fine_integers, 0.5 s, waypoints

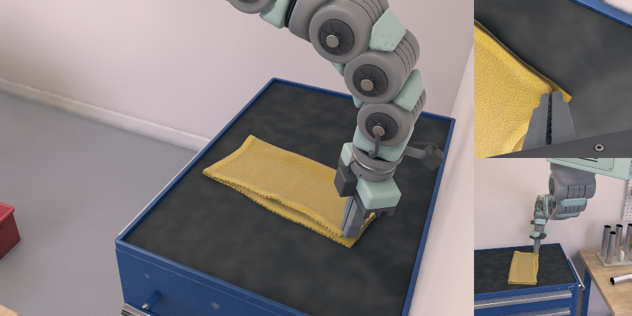R 624 -319 990, -1 17 -98, 4 -98 -17, 2. Camera 336 -884 1555, 14 80 -58, 99 -15 2
62360,-31862,99033,-29665,-614,46,214

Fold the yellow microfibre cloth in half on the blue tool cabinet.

62258,-32034,99170,-29669,-611,50,3314
